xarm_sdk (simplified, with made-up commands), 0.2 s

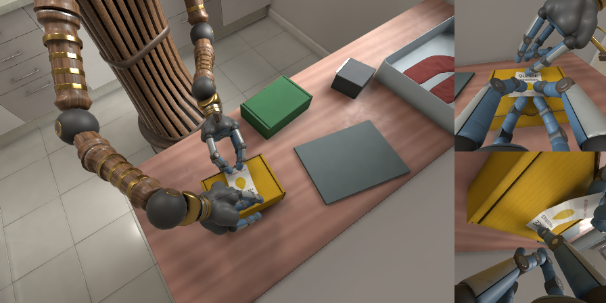R 832 -428 883, 38 51 -77, 35 70 63, 0, tips 0 26 161, 32 1 190, -1 35 190, -32 3 190. L 727 -350 889, 78 -55 -31, -23 -71 67, 22, tips 0 21 178, 21 0 178, 0 -20 178, -21 1 179. Base. Camera 925 -576 1575, -32 34 -89, 82 57 -8
right.set_servo_cartesian([831.7, -427.9, 882.9, 141.0, 5.1, 149.4])
right.set_gripper_position(0)
right.move_thumb(0.0, 26.1, 161.4)
right.move_index(32.2, 1.4, 189.7)
right.move_middle(-1.0, 35.4, 190.3)
right.move_ring(-32.2, 3.5, 190.0)
left.set_servo_cartesian([726.9, -349.8, 888.8, 115.1, -42.5, 37.2])
left.set_gripper_position(95)
left.move_thumb(0.0, 21.2, 178.5)
left.move_index(21.4, 0.2, 178.4)
left.move_middle(0.2, -20.3, 178.4)
left.move_ring(-21.2, 1.0, 178.6)
base.move(0.0, 0.0, 0.0)

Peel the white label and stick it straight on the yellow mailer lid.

right.set_servo_cartesian([831.0, -429.0, 875.2, 142.0, 5.8, 149.7])
right.move_thumb(0.0, 26.4, 161.1)
right.move_index(38.4, -18.2, 189.7)
right.move_middle(-1.0, 32.5, 189.4)
right.move_ring(-32.1, 3.5, 190.0)
left.set_servo_cartesian([729.9, -349.2, 886.7, 115.2, -42.5, 37.2])
left.set_gripper_position(100)
left.move_thumb(0.0, 21.3, 178.5)
left.move_index(21.6, 0.2, 178.4)
left.move_middle(-0.2, -21.5, 178.9)
left.move_ring(-21.2, 0.2, 178.6)
base.move(0.0, -0.1, 0.0)
